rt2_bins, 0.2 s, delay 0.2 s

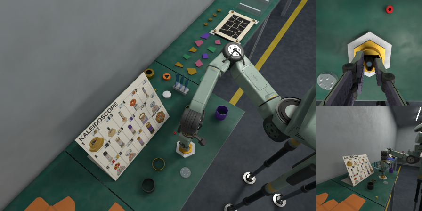R 521 235 57, 0 0 -100, 1 -100 0, 18. Base. Camera 346 628 1088, 34 -40 -85, -79 -61 -3

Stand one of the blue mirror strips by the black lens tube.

0 145 109 140 128 128 107 223 128 128 128
